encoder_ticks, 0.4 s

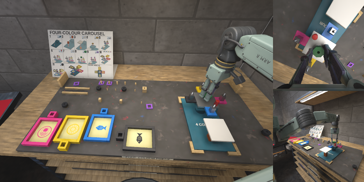R joints 80 113 -90 90 -67 89 158, 681 -285 144, 0 0 -100, -53 84 0, 32. Torso joints 618. Base. Camera 239 6 553, 73 5 -68, 7 -100 0
2954,3337,1019,3074,1291,3066,3846,32,618,0,0,2048

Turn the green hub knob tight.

2954,3338,1021,3073,1291,3068,3841,47,618,0,0,2048
